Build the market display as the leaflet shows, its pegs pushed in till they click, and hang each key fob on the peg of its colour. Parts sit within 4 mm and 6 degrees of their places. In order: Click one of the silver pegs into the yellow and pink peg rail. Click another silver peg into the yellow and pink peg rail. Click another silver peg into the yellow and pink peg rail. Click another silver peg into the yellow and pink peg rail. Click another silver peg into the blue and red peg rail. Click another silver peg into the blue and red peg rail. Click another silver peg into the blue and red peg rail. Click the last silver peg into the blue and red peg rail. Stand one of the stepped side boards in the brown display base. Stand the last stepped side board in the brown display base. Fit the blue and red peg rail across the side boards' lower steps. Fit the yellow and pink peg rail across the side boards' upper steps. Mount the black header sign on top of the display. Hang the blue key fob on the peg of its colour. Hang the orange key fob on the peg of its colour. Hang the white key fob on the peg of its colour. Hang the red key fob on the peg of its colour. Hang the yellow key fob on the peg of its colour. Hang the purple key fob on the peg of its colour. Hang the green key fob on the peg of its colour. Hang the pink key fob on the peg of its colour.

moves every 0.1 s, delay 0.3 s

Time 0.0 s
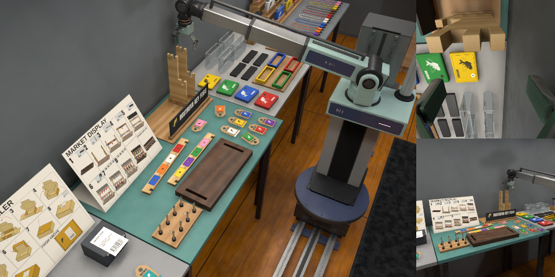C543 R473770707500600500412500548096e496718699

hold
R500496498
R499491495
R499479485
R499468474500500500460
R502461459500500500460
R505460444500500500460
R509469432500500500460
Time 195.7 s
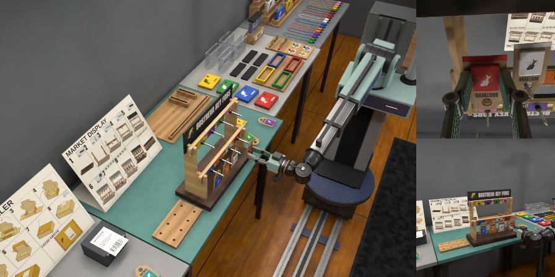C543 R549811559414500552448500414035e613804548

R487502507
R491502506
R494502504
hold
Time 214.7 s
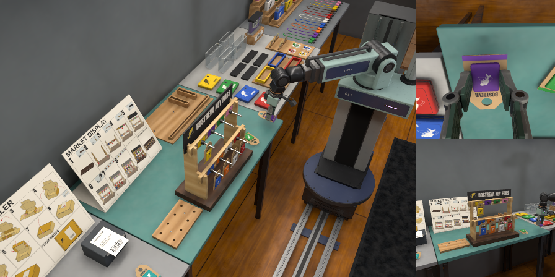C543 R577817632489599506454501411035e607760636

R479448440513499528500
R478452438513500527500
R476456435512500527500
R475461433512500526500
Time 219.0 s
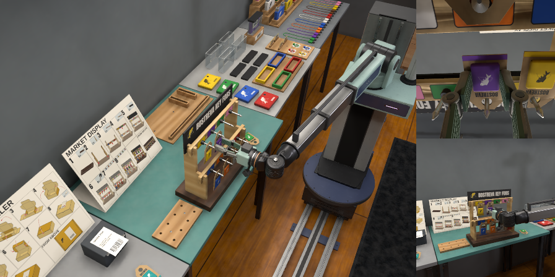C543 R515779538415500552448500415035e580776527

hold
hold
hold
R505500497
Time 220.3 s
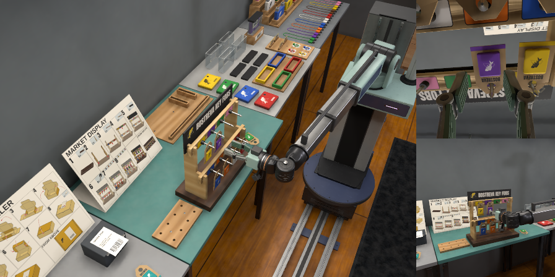C543 R527779534418507557442490419045e589772520

R525506520472523510500
R524506523472523511500
R523506528473523512500
R521507531474524513500
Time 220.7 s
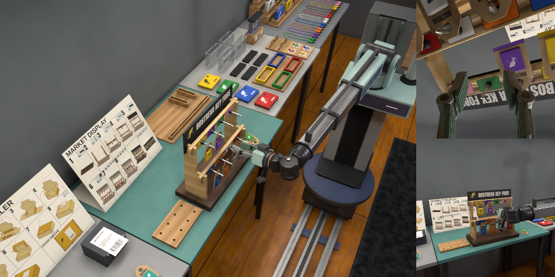C543 R534781537429521567430466437045e589767518

R520508534475524514500
R518508537475524515500
R517509539476525516500
R515509542477525516500
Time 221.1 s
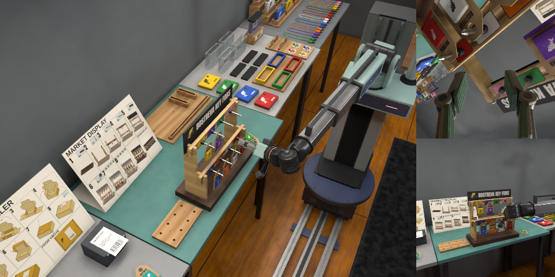C543 R541782545443534575424443469048e589762522

R514511542477525516500
R512512543477525516500
R511513544477526516500
R510514543478526516500
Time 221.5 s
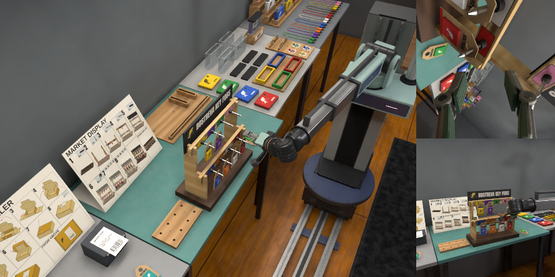C543 R547785556457546577432427505048e587759531

R508515543478526516500
R507517542478526516500
R506518541478527515500
R505519540478527514500
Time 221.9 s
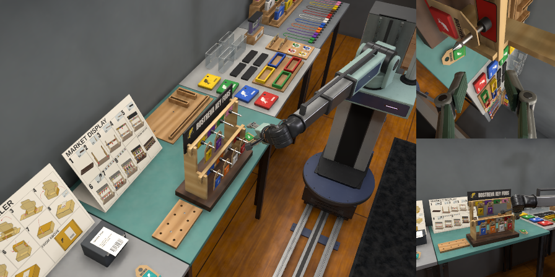C543 R550789570469558575451422540048e585756545

R504520538478528513500
R503522536478528513500
R501524534478528512500
R501525531478528511500
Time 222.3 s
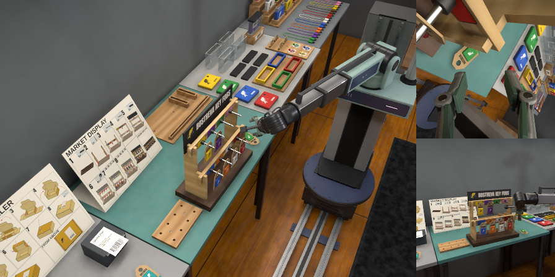C543 R552795583478571567479430568048e583755561

R500525529478528510500
R499525527477528509500
R498525524477528507500
R498526522476529506500
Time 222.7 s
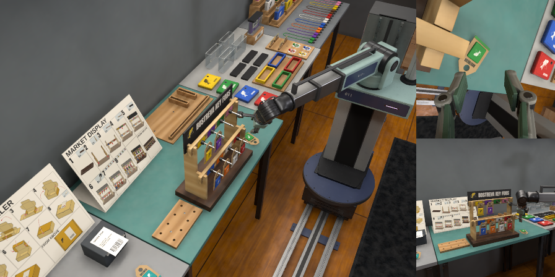C543 R553802594486583554511447584048e581755578

R497525519476529504500
R497524517475528502500
R497522515477525500500
R497521513479522499500
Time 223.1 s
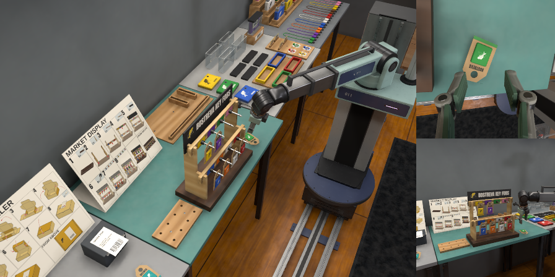C543 R552810602492593535541471586048e578757594

R498517510483517499500
R498513507487513499500
R499509504492508499500
R499507503495505499500
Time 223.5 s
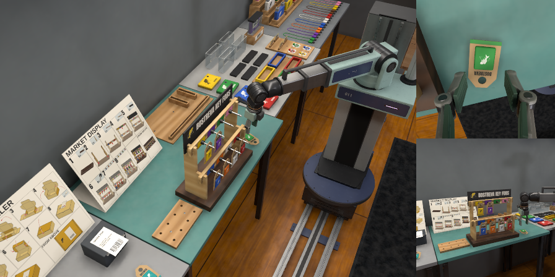C543 R552817607498599512565492576048e576760610

hold
hold
hold
hold
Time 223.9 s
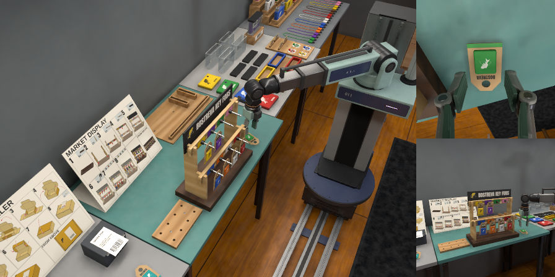C543 R551821609500600501573500568048e575763617

R499505500
R499510500
R499518500501499500500
R499522501
R499522501
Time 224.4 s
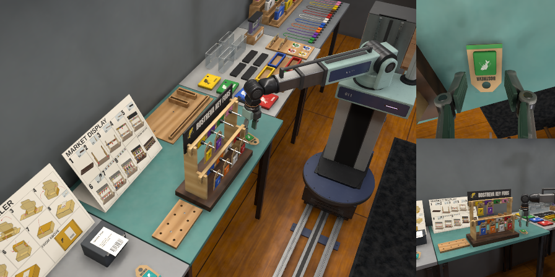C543 R551821609500600500574500567048e574764618

R499519500
R500514500
R500509500
hold
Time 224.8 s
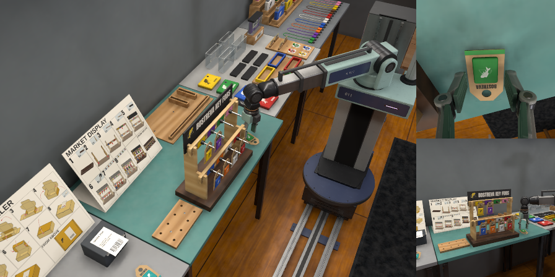C543 R551827609500600500573500568048e574769617

hold
R500501500
R500500500500500500480
hold
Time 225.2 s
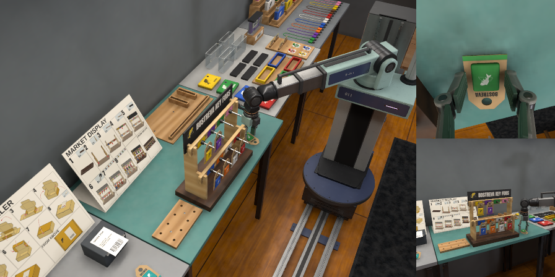C543 R551831609500600501573500568048e574772617

R500500500
hold
hold
hold
hold
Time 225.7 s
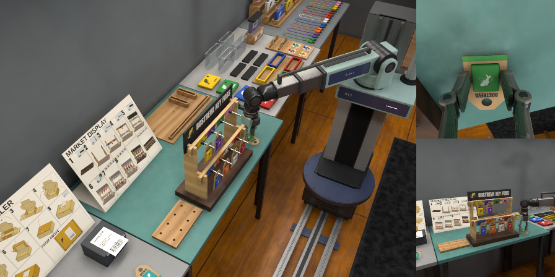C543 R550831609500600501573500568035e574772617

R500500500500500500504
hold
hold
hold
hold
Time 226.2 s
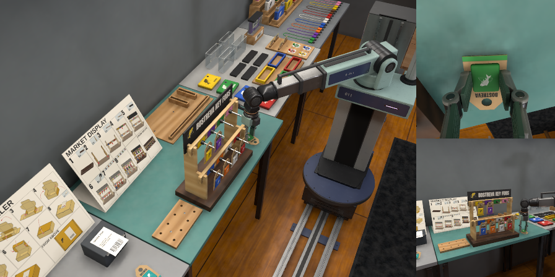C543 R551831609500600501573500568035e574772617

R500494500
R500488500
R501480500504496501500
R502475499509491502500
R503473499517485502500
R503472498522480502500
R503474498525477501500
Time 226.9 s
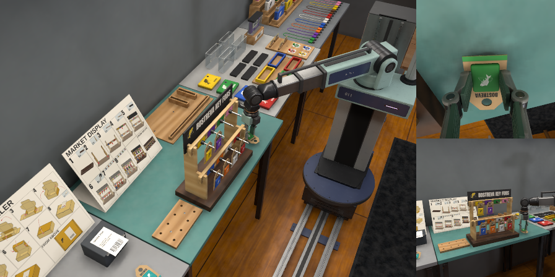C543 R551828609500600501573499568035e574769617

R503475497526475499500
R503475497526474498500
R504476496527474497500
R504475495526474495500
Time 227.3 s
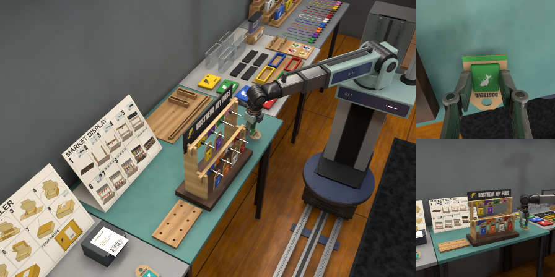C543 R551820609496598520559486579035e577763608

R504475493526474494500
R503474492526474492500
R503474491526474491500
R504474490525474490500
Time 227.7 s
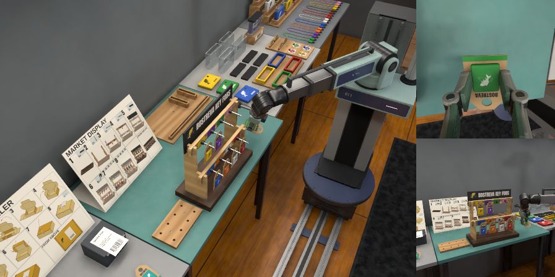C543 R553811607488587547532458585035e581761592

R503474489525475489500
R503474487525475488500
R503475485525475487500
R502477483525476486500
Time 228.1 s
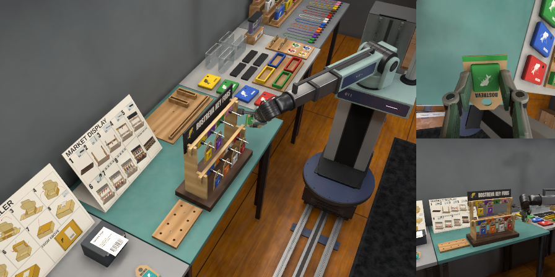C543 R554804605481575563507437577035e585761583

R502478481525476486500
R501480479525477485500
R501481477524477484500
R500483475524477483500
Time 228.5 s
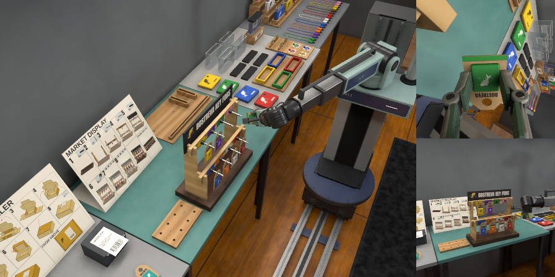C543 R555796601471560575479420556035e590762574

R500484474524478483500
R499486472525478483500
R498487470525478483500
R497488467525478482500
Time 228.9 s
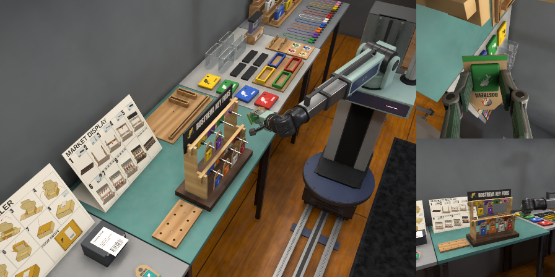C543 R555790594460545580454415525035e596764566

R495489466525479482500
R494491464526479482500
R493492463526479483500
R491493461526479483500
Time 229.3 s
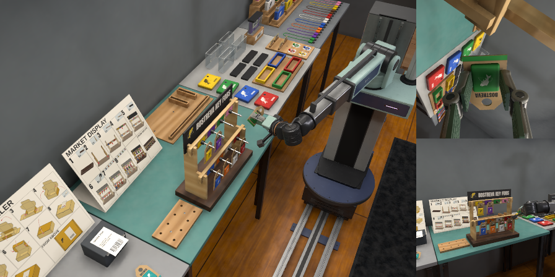C543 R554786585448532579437423490035e601766558

R489493460526479484500
R486494459527480484500
R483494458528479485500
R478494457529480487500
